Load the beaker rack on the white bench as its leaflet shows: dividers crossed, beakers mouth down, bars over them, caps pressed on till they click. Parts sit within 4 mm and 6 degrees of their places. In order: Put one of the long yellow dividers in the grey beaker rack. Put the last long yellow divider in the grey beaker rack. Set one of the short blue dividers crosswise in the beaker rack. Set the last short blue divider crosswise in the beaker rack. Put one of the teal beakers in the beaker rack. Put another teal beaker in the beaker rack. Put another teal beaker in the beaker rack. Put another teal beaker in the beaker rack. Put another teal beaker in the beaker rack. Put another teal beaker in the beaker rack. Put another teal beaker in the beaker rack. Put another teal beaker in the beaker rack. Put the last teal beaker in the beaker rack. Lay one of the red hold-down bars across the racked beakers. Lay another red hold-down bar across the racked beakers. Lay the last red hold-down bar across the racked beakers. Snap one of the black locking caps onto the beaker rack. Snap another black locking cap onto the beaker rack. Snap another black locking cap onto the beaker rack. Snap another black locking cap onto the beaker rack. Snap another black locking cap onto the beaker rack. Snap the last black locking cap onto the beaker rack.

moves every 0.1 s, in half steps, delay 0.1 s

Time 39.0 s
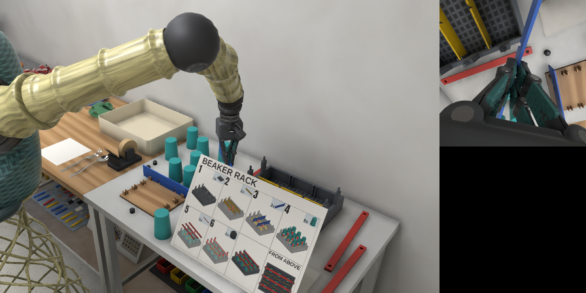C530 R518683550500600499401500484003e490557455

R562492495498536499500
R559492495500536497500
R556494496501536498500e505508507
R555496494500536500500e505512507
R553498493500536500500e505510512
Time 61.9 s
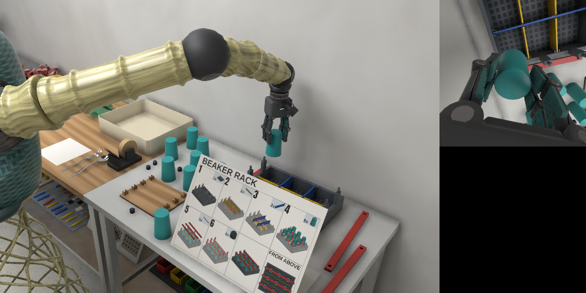C530 R558675572500600499406500465049e496572479

R509518492
R500510500
hold
hold
hold
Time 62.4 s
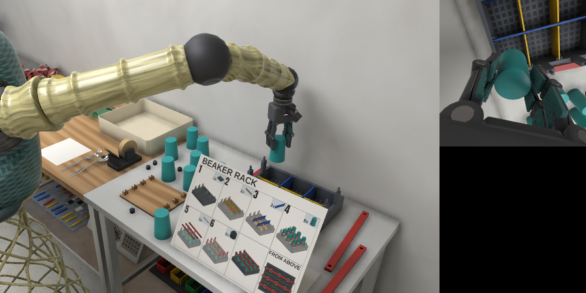C530 R559678571500600499406500466049e497573479

R500516500
R499536502
R499560502
R500576500e509542508
R498582499
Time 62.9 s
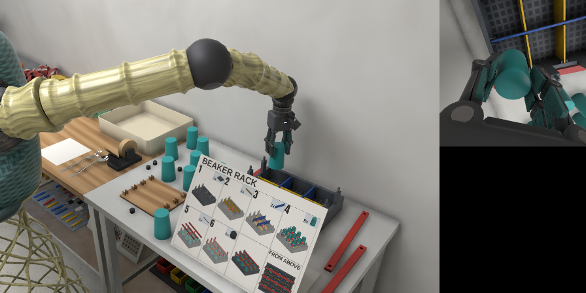C530 R559690571500600499406500465049e498579482

R498578499
R499562502501500498500
R499546502
R497534500
R498526499
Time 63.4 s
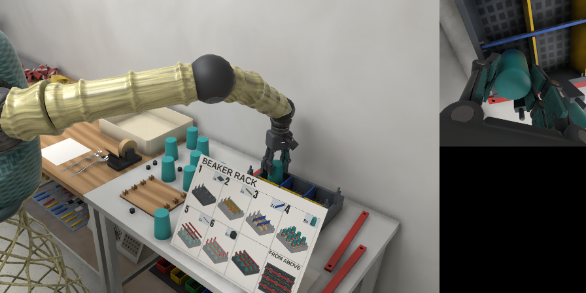C530 R559706571500600499406500465049e500588485

R500516500
R499508502
R499502502
hold
hold
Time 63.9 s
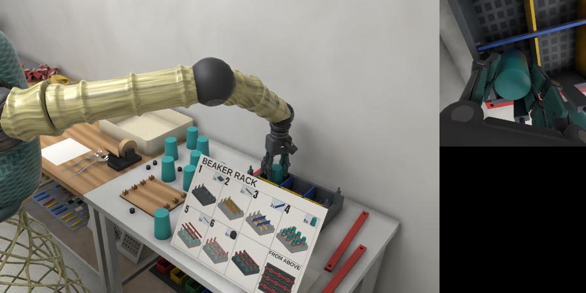C530 R559709571501600499406500465049e500589486

R498500499500500500519
hold
hold
R499498502
hold
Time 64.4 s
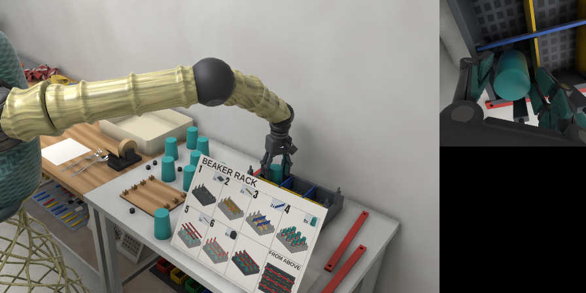C530 R559709571500600499406500465068e500589486

hold
hold
R500478500e501494493
R499458502e499484483
R496438502e496468483
R486432501
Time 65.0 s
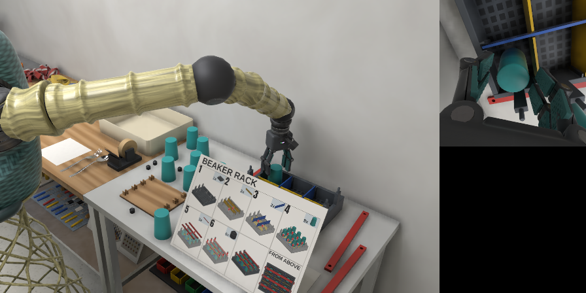C530 R559701571501600499406500465068e499585483

R466438503
R444456504
R418476506
R400492509e490462481
R393504508
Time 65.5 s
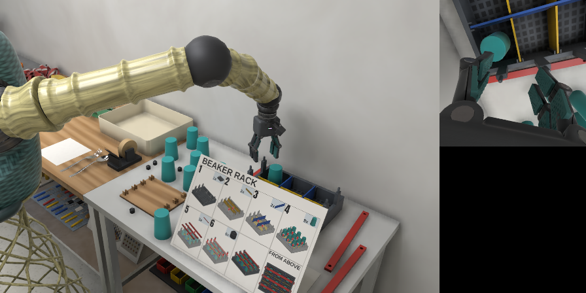C530 R541691572501600499406501465068e497572478

R393512508
R397518509
R403520509e493484508
R418518506
R435514505
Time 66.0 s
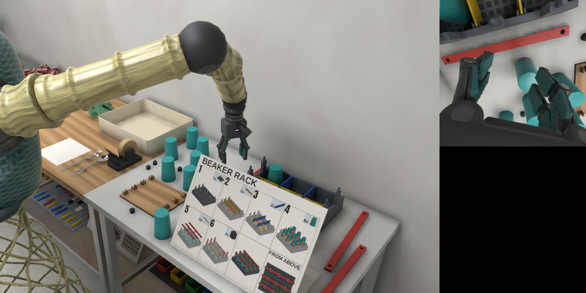C530 R515696574501600499406501466068e494565480

R458510503
R473508503
R489504501
hold
hold
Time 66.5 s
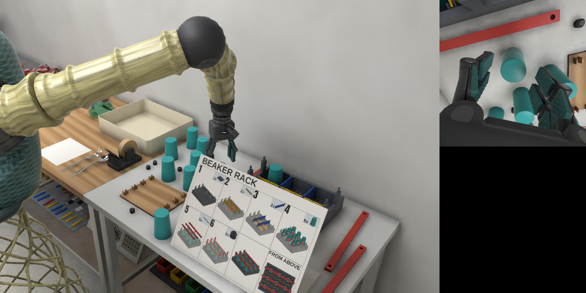C530 R509697574501600499406500465068e494564481

hold
R496516505
R492534506e507522516
R493542505e508526515
R499540504
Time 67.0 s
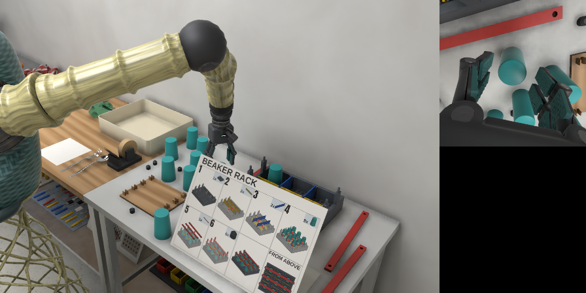C530 R508703575500600499406500465068e495568484

R499536502
R497528500
R498518499
R500510500
hold
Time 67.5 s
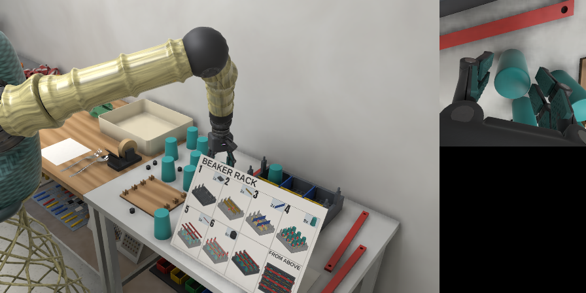C530 R508710575500600499406500465068e495571487

hold
R499498502500500500470
hold
hold
R500500500
hold
